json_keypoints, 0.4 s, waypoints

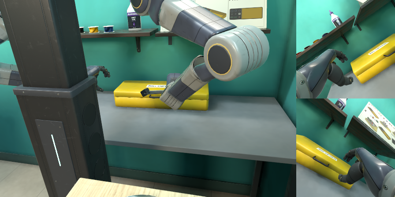R 309 -223 144, 71 9 -70, 70 5 71, 54, tips 15 12 124, 24 81 125, 6 81 126, -10 41 66, -21 39 59. L 298 94 172, 66 -16 -73, -73 9 -68, 60, tips 15 -9 124, 24 -85 126, 7 -85 125, -10 -40 66, -21 -39 59. Base. Camera -551 -370 480, 88 27 -39, 26 -96 -6
{"right": {"points": [224.2, -233.8, 228.1, 283.5, -224.5, 117.8, 335.1, -221.1, 170.6], "thumb": [15.0, 12.3, 124.3], "index": [24.0, 81.2, 125.4], "middle": [6.5, 81.4, 125.5], "ring": [-10.2, 40.6, 65.6], "little": [-21.3, 39.5, 59.1]}, "left": {"points": [217.9, 112.7, 260.2, 268.2, 97.5, 145.1, 326.8, 90.3, 199.8], "thumb": [14.5, -9.2, 124.2], "index": [24.2, -84.6, 125.8], "middle": [6.6, -84.7, 125.4], "ring": [-9.7, -39.9, 65.6], "little": [-21.3, -39.1, 59.4]}, "base": [0.0, 0.0, 0.000]}

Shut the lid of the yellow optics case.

{"right": {"points": [217.5, -277.0, 246.9, 267.9, -264.6, 130.1, 331.1, -259.8, 191.0], "thumb": [14.9, 4.8, 124.4], "index": [24.0, 89.0, 125.4], "middle": [6.5, 88.9, 125.5], "ring": [-10.2, 40.6, 65.8], "little": [-21.0, 39.5, 59.2]}, "left": {"points": [217.9, 112.5, 260.4, 265.5, 97.6, 142.7, 329.5, 89.8, 202.4], "thumb": [14.5, -5.0, 124.2], "index": [23.2, -87.6, 125.8], "middle": [6.6, -87.7, 125.4], "little": [-21.1, -39.1, 59.5]}, "base": [0.1, 0.1, 0.000]}
